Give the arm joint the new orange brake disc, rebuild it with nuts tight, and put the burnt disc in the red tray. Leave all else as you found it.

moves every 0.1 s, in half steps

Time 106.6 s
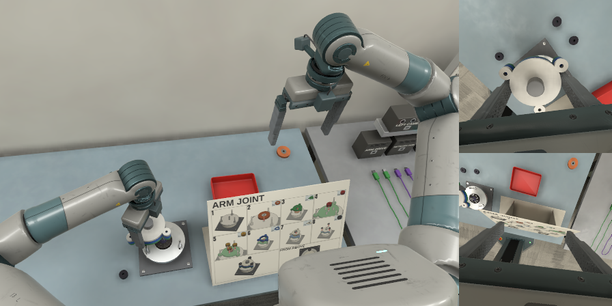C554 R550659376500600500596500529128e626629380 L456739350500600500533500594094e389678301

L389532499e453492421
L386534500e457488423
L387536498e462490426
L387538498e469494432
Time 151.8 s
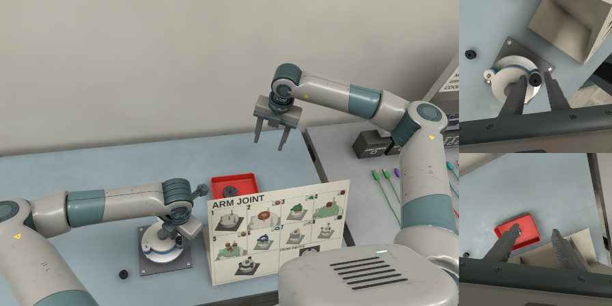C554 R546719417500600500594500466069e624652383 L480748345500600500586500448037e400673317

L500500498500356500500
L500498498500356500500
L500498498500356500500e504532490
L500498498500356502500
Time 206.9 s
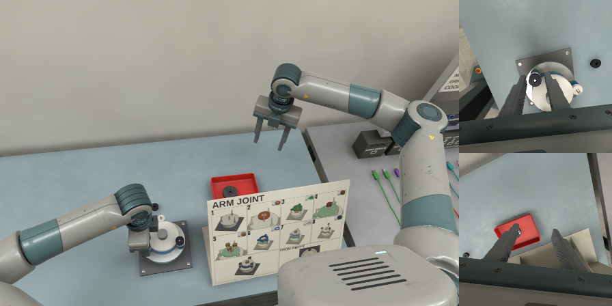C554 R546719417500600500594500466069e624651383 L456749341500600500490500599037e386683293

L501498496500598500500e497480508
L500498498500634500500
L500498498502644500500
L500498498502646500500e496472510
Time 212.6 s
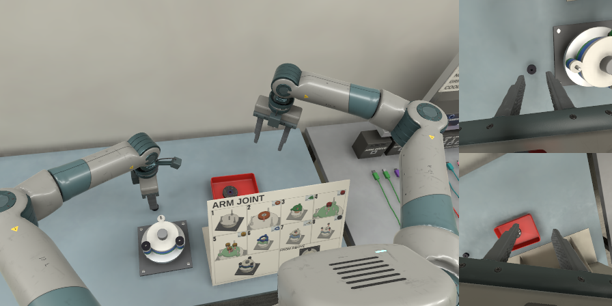C554 R546719417500600500594500466069e624651383 L455756382500600499532499405044e401667320

L500560510502440500500
L500540502504472501500
hold
L498506498502498500500
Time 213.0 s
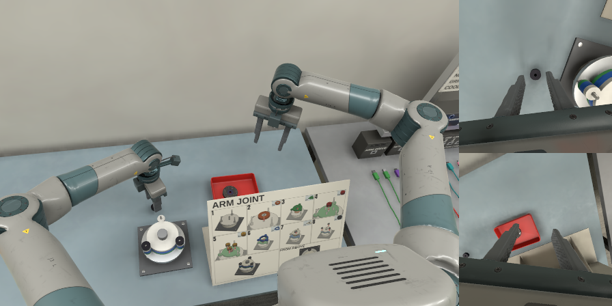C554 R546719417500600500594500466069e624651383 L455764384500600500556500417044e403673320

hold
hold
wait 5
L500514498
L501530496
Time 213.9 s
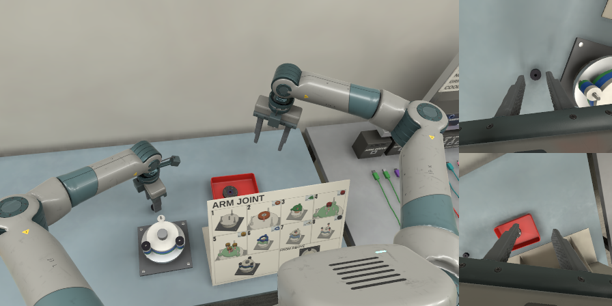C554 R546719417500600500594500466069e624651383 L455765384500600500556500417044e403673320

L501542496
L500542498
L500528498
L500514498
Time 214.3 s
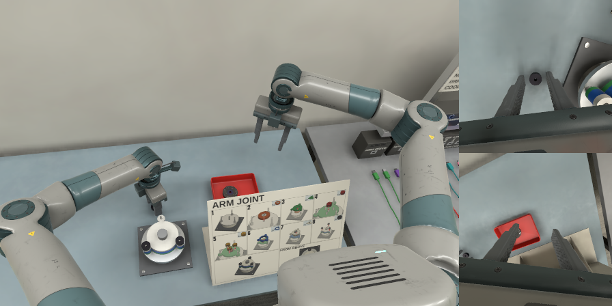C554 R546719417500600500594500466069e624651383 L455772383500600500556500417044e404677320

hold
hold
hold
L500498498500500500460
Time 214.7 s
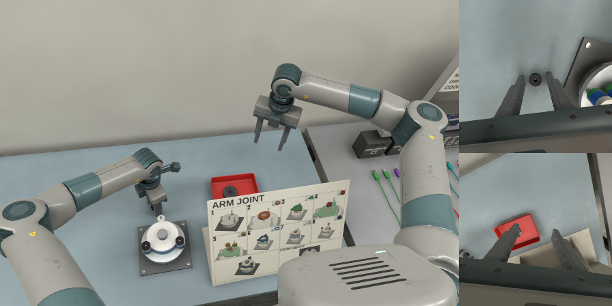C554 R546719417500600500594500466069e624651383 L455773383500600500556500417042e405678320

L500498498500500500460
L500498498500500500473
hold
L500492498500490500500
L500480498500472500500
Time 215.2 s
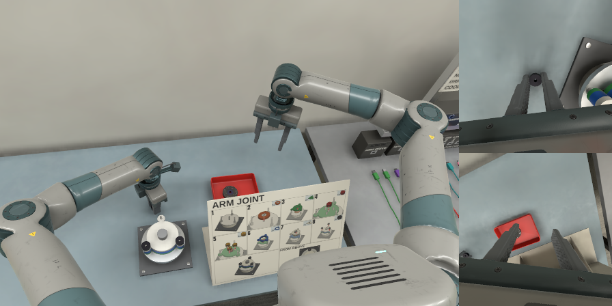C554 R546719417500600500594500466069e624651383 L455773383500600500557500418024e405678320

L500460498500442500500e496482501
L500438498500410500500
L500420498500386500500
L500412498500372500500
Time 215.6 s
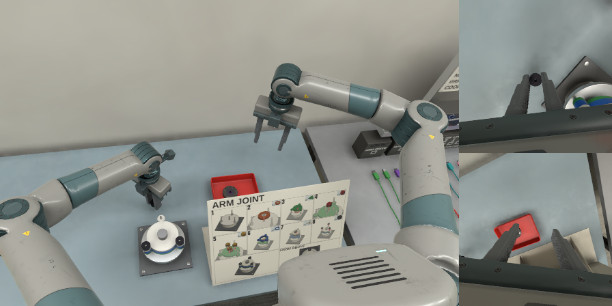C554 R546719417500600500594500466069e624651383 L455764384500600500587500451024e403674320

L499414496500368502500
L501418492500368500500
L507426485500370500500e492476499
L511440473500372500500
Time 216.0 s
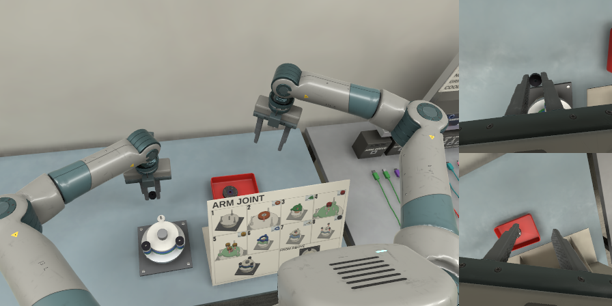C554 R546719417500600500594500466069e624651383 L456750383500600501596500527024e400670318

L517460458498374500500e492512488
L524478443498376500500e494550479
L528490434498378500500e494558475
L529494430500380500500
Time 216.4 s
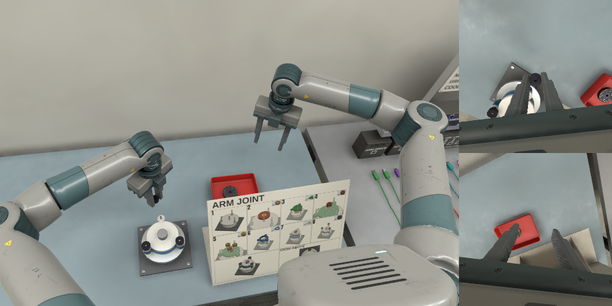C554 R546719417500600500594500466069e624651383 L459745374500600500553500585024e398674315

L528496432500384500500
L525500439498404500500
L520500455498426500500
L511502473498456500500
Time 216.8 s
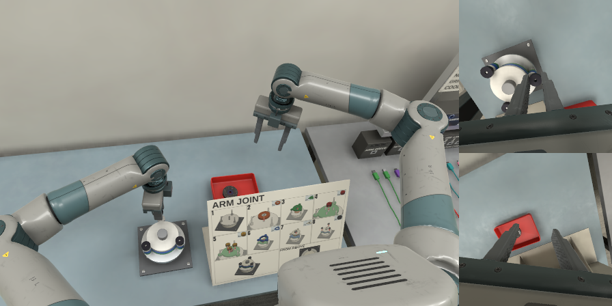C554 R546719417500600500594500466069e624651383 L464745364500600500496500600024e397680311

hold
hold
hold
hold
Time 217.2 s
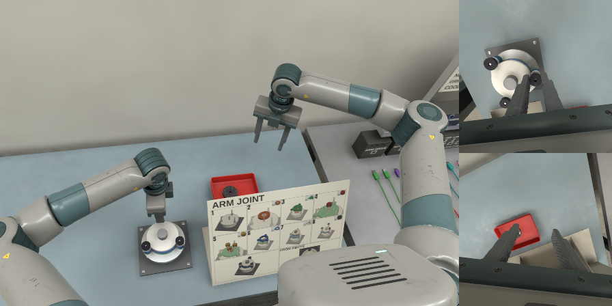C554 R546719417500600500594500466069e624651383 L464745363500600500487500599024e397681311

L503498496500496500500
L503498496500490500500
L503502496500488500500
L502506498
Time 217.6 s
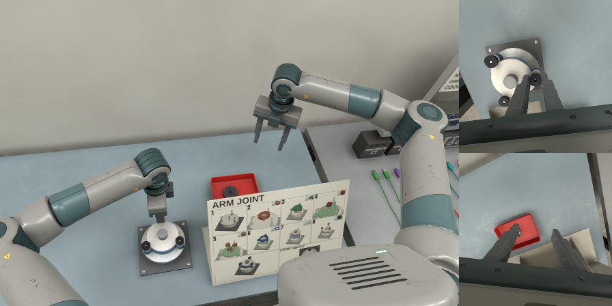C554 R546719417500600500594500466069e624651383 L464745363500600500482500598024e397681311

L502510498
L500512498
L500512498
L500514498
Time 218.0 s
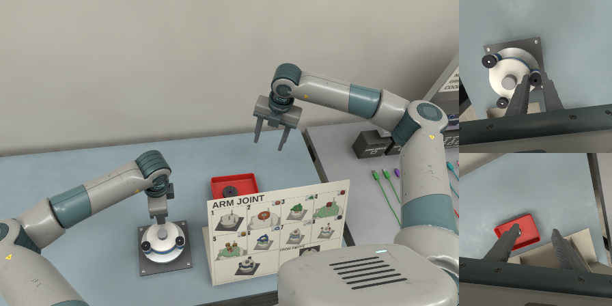C554 R546719417500600500594500466069e624651383 L464747363500600500482500598024e398682311

L500510498
hold
L500498498500500500500
hold
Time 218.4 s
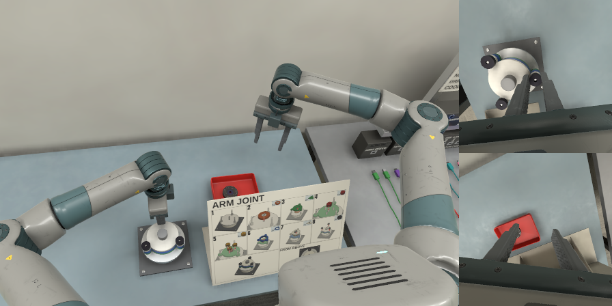C554 R546719417500600500594500466069e624651383 L464748363500600500482500598024e398683310

hold
hold
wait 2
L501498496500548500500
L501498496500596500500
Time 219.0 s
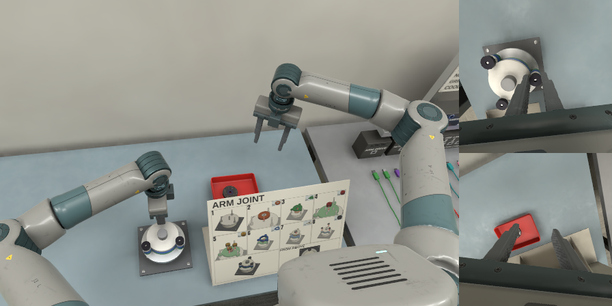C554 R546719417500600500594500466069e624651383 L464748363500600500487500599024e398682310

L501500496500630500500
L501500496500640500500
L501500496500642500500e498472510
L500500498500644500500
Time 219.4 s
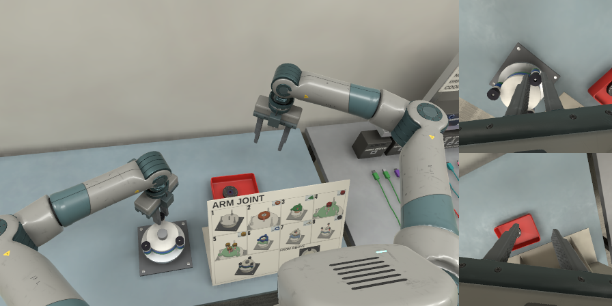C554 R546719417500600500594500466069e624651383 L464748363500600500562500578023e397678311

L500500498500644500500
L500500498500644500500
L500500498500644500500
L500500498500644500500e499474508
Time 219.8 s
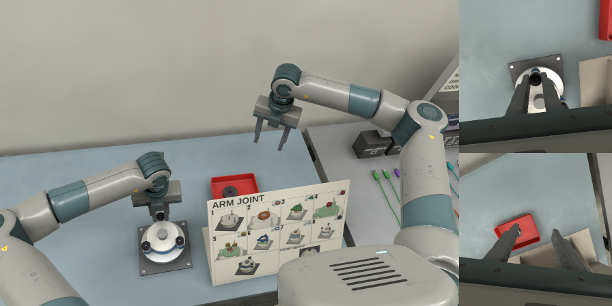C554 R546719417500600500594500466069e624651383 L464748363500600500600500505023e396674312

L500500498500644500500
L502500498500644500500
L502500498500644500500
L502500498500646500500
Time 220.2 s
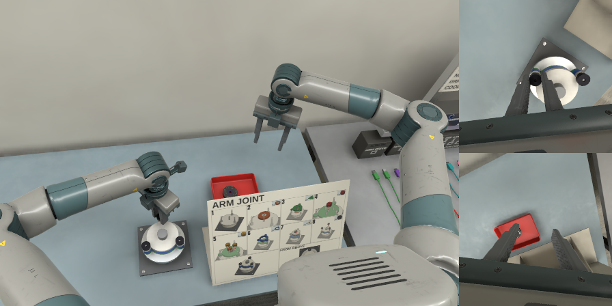C554 R546719417500600500594500466069e624651383 L464748363500600500569500428023e396670313

L502500498500646500500e504476511
L502500498500644500500
L503500496500644500500
L503500496500644500500
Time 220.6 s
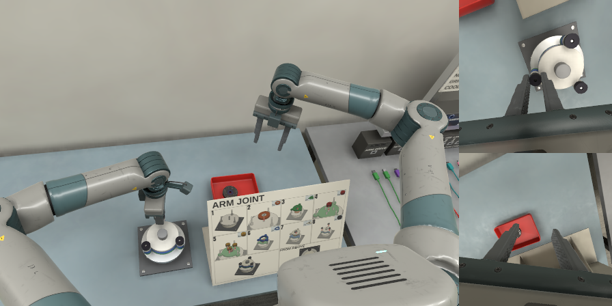C554 R546719417500600500594500466069e624651383 L464748363500600500501500400023e396666314

L503500496500644500500
L503500496500644500500e505482509
L503500496500644500500
L503500494500646500500
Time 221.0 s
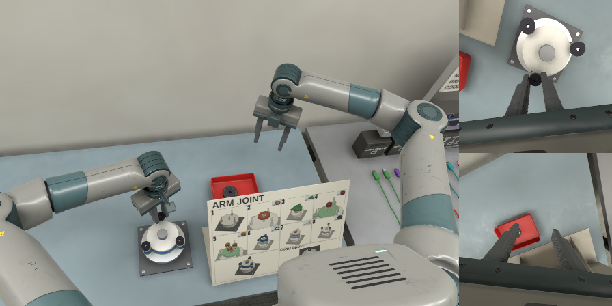C554 R546719417500600500594500466069e624651383 L464748363500600500425500433023e396662315

L503500494500646500500
L503500494500644500500e505478509
L501500494500640500500
L501500494500606500500
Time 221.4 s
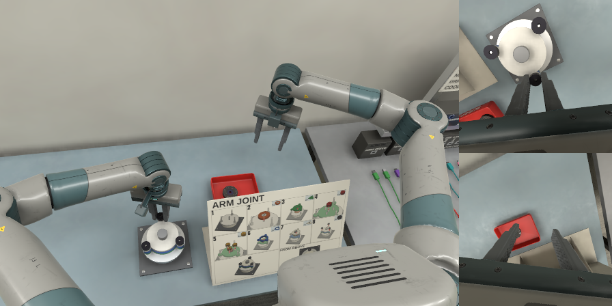C554 R546719417500600500594500466069e624651383 L464748363500600500403500523023e396659317

L501500494500558500514
L501500494500484500500
L500500498500422500500
L500498498500378500500
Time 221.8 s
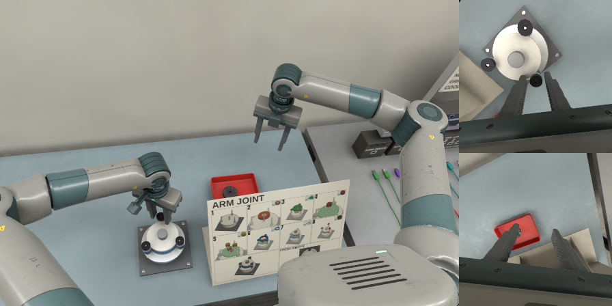C554 R546719417500600500594500466069e624651383 L464749363500600500404500530037e396659316

L500498498500362500500
L500498498500356500500e500516498
L500498498500356500500
L500498500500356500500
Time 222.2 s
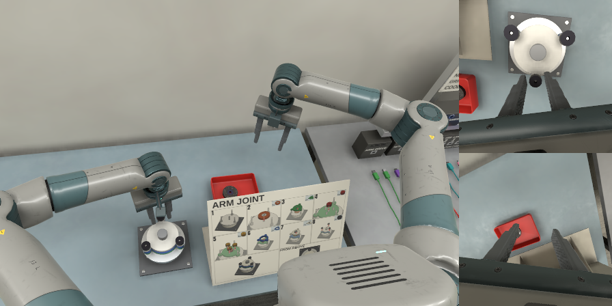C554 R546719417500600500594500466069e624651383 L464749363500600500409500459037e396662316

L500498498500356500500
L500498498500356500500
L500498498500356500500
L500500498500356500500e501520496
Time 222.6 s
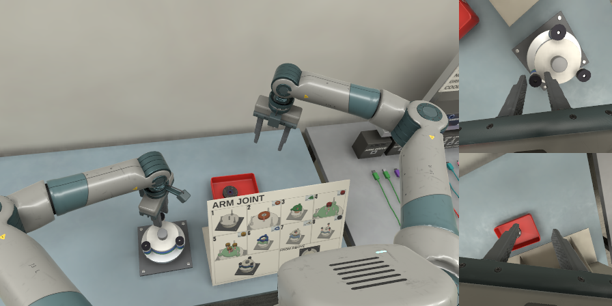C554 R546719417500600500594500466069e624651383 L464749363500600500482500402037e396666315

L498498498500356500500
L500498498502356500500
L500498498502356500500
L500498498500356500500e503522496
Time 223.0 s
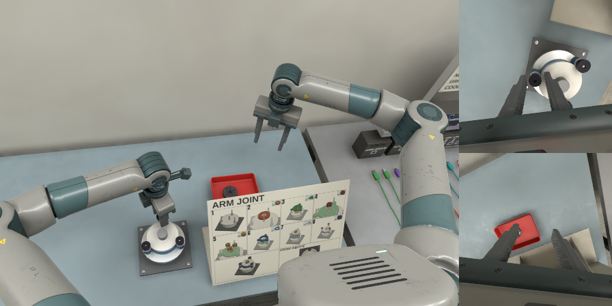C554 R546719417500600500594500466069e624651383 L464749363500600500554500416037e396670314

L500500498500356500500
L500498498500356500500
L500498498500356500500
L500498498500356500500e505522497
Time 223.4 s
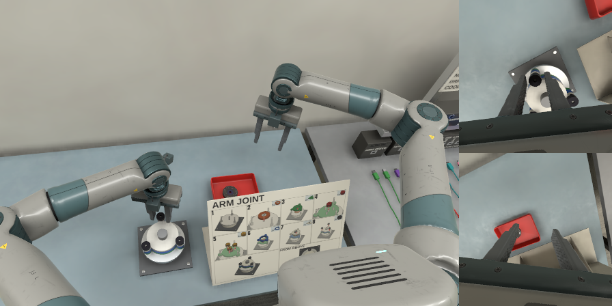C554 R546719417500600500594500466069e624651383 L464749363500600500599500485037e396674312

L500498498500356500500
L500498498500356502500
L500498498500356502500
L501498496500356500500
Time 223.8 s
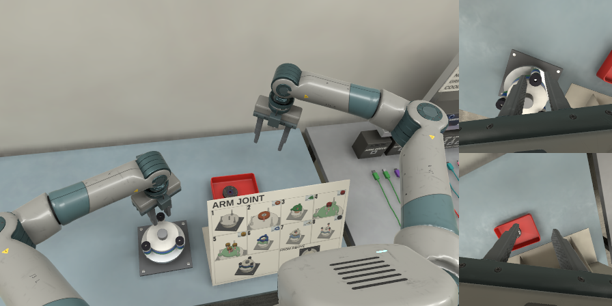C554 R546719417500600500594500466069e624651383 L464748363500600500576500565037e397678312

L500498498500356500500e505526495
L500500498500356500500
L500498498500386500500
L500498498500432500500
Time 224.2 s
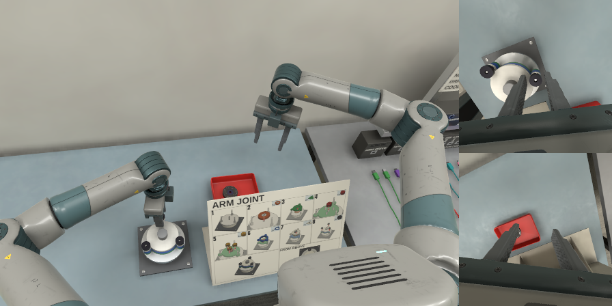C554 R546719417500600500594500466069e624651383 L464748363500600500501500600037e397682310

L500498498
hold
hold
hold
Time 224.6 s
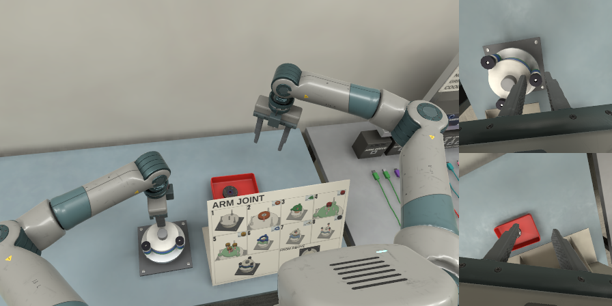C554 R546719417500600500594500466069e624651383 L464748363500600500482500598037e398683310

L500498498500548502463
L500498498500594500500
L501498496500630500500e496470510
L501498496500640500500
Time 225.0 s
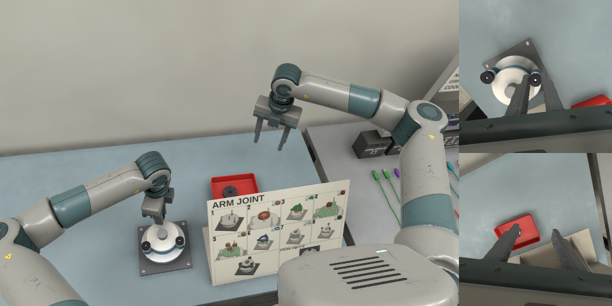C554 R546719417500600500594500466069e624651383 L464749363500600500524500597024e397681311

L501498496500644500500
L501498496500644500500
L501498496500644500500
L501498496500644500500
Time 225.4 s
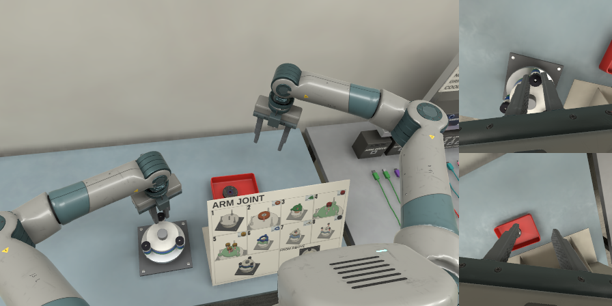C554 R546719417500600500594500466069e624651383 L464749363500600500589500546024e397676312

L501498496500644500500e498470510
L501498496500644500500
L501498496500644500500
L501498496500644500500
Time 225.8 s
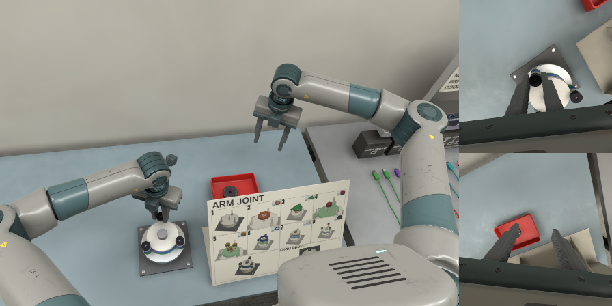C554 R546719417500600500594500466069e624651383 L464749363500600500593500463024e396671313

L501498496500644500500
L501498496500646500500
L501498496500646500500e503478509
L501498496500644500500
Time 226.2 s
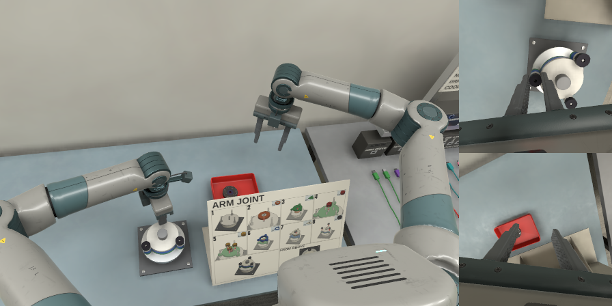C554 R546719417500600500594500466069e624651383 L464749363500600500532500405024e396668314

L501498496500644500500
L501498496500644500500
L501498496500644500500e505480509
L501498496500644500500
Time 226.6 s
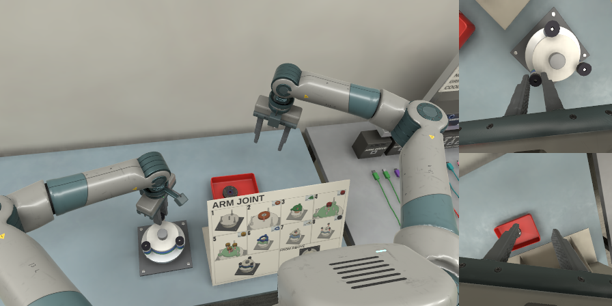C554 R546719417500600500594500466069e624651383 L464749363500600500450500413024e396664315

L501498496500644500500
L501498496500644500500
L501498496500644500500e505478509
L501498496500644500500
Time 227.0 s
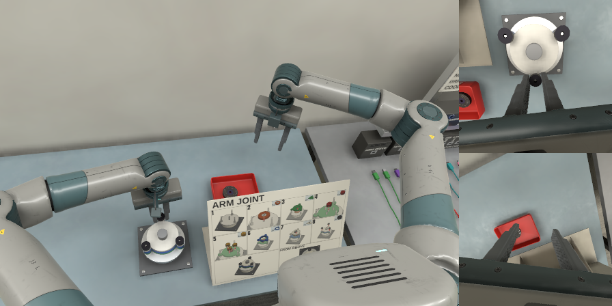C554 R546719417500600500594500466069e624651383 L464749363500600500402500481024e396661316

L501498496500642500500
L501498496500606500500
L501498496500558500515
L501498496500484500513
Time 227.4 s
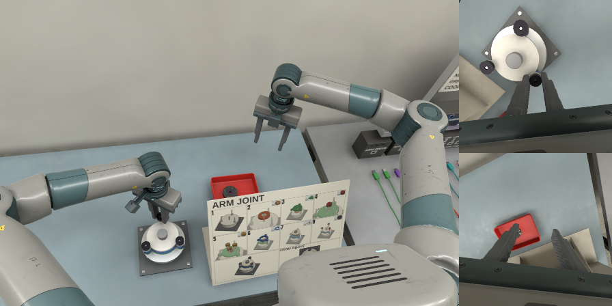C554 R546719417500600500594500466069e624651383 L464749363500600500410500543024e396658316

L500498498500422500500
L500498500500378500500e502514500
L500498500500362500500
L500498498500356500500
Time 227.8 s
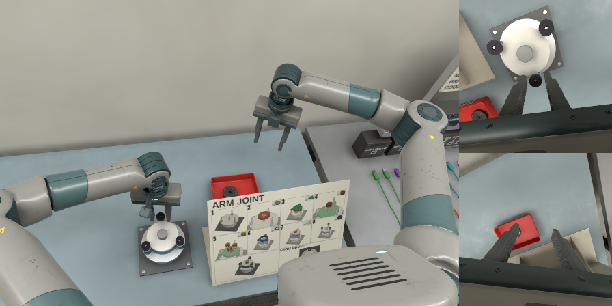C554 R546719417500600500594500466069e624651383 L464749363500600500401500490037e396660316

L500498498500356500500
L500498498500356500500
L500498498500356500500e502518498
L500498498500356500500
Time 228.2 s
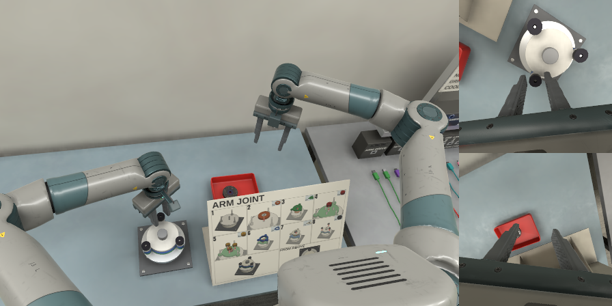C554 R546719417500600500594500466069e624651383 L464749363500600500443500418037e396664315

L500498498500356500500
L500500498500356500500
L500498498500356500500
L500498498500356500500e501520496
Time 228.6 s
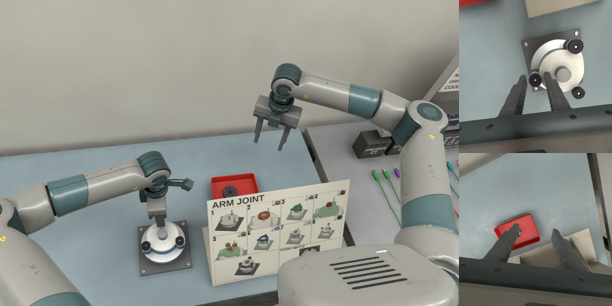C554 R546719417500600500594500466069e624651383 L464749363500600500524500403037e396668314

L500498498500356500500
L500498498502356500500
L500500498502356500500
L500498498500356500500
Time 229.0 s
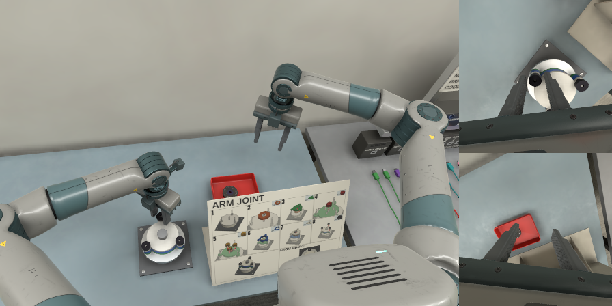C554 R546719417500600500594500466069e624651383 L464749363500600500589500455037e396671313

L500498498500356500500e506522499
L500498498500356500500
L500498498500356502500
L500500498500356500500
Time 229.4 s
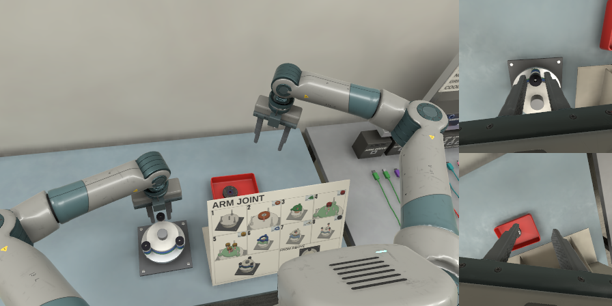C554 R546719417500600500594500466069e624651383 L464749363500600500593500538037e396676312

L500498498500356500500e507524497
L501500496500356500500
L500498498500356500500
L501500496500356500500
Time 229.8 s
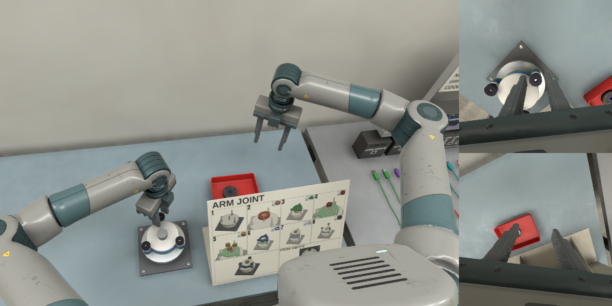C554 R546719417500600500594500466069e624651383 L464749363500600500542500591037e397680311

L500498498500386500500
L500498498500432502500
hold
hold
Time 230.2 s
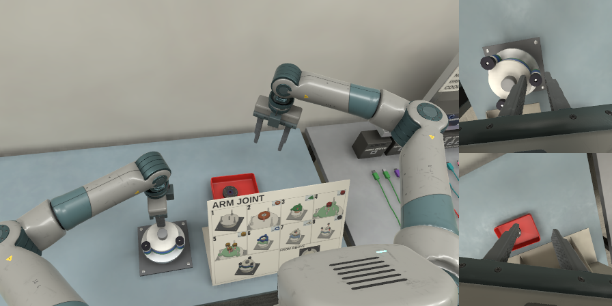C554 R546719417500600500594500466069e624651383 L464749363500600500482500598037e398683310

L500500498500498500500
hold
hold
L500498498500548500463e497484506
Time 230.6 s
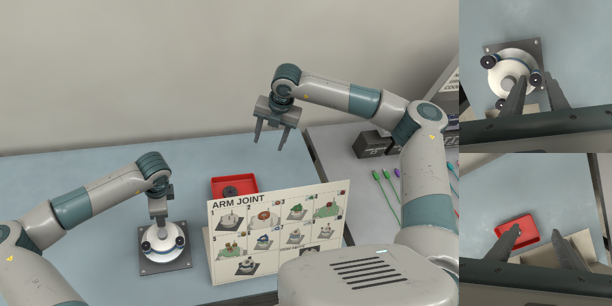C554 R546719417500600500594500466069e624651383 L464749363500600500482500598035e398684310

L500498498500596500500
L501496496500632500500
L501496496500642500500
L500496498500644500500
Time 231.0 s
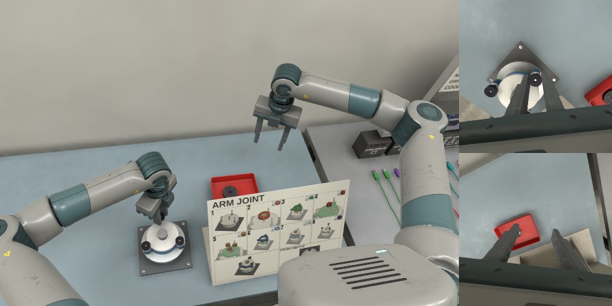C554 R546719417500600500594500466069e624651383 L464749363500600500554500584025e397679311

L500496498500644500500e496468510
L500496498500644500500
L500496498500644500500
L500496498500644500500
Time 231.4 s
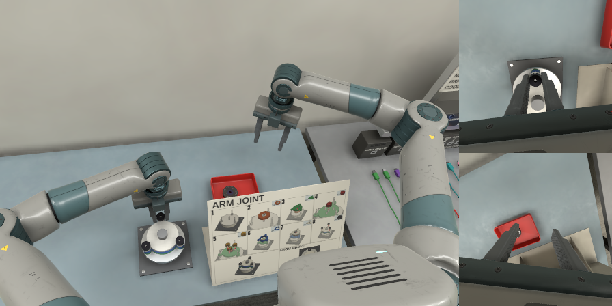C554 R546719417500600500594500466069e624651383 L464749363500600500599500515025e396675312

L500496498500644500500
L500496498500644500500
L500496498500644500500e502474511
L500496498500644500500
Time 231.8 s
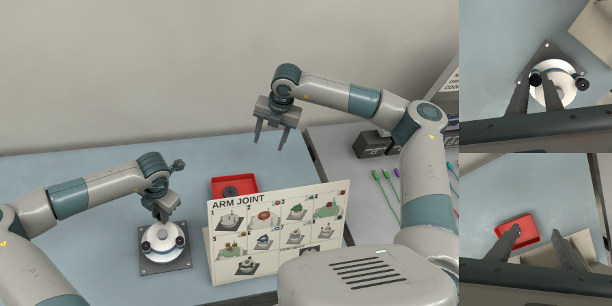C554 R546719417500600500594500466069e624651383 L464749363500600500576500435025e396671313

L500496498500644500500
L500496498500644500500
L501496496500644500500e503476509
L501496496500644500500
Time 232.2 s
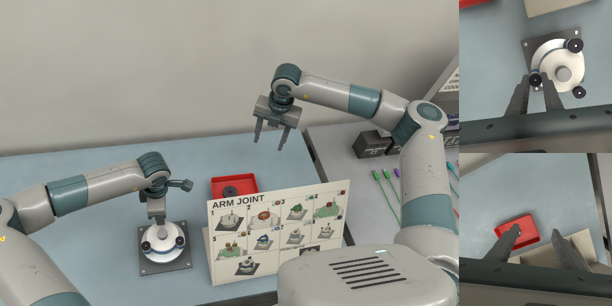C554 R546719417500600500594500466069e624651383 L464749363500600500501500400025e396667314

L501496496500644500500
L501496496500644500500
L501496496500644500500
L501496496500644500500e505480509
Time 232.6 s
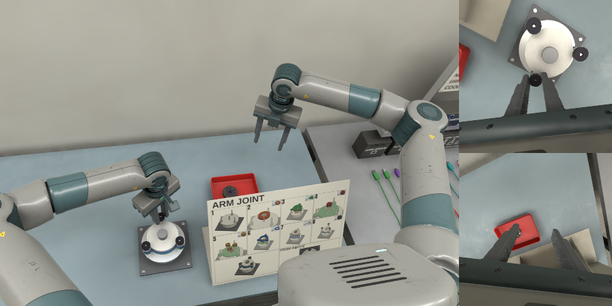C554 R546719417500600500594500466069e624651383 L464749363500600500425500434025e396664315

L501496496500644500500
L501498496500644500500
L501498496500644500500e505478509
L501498496500642500500
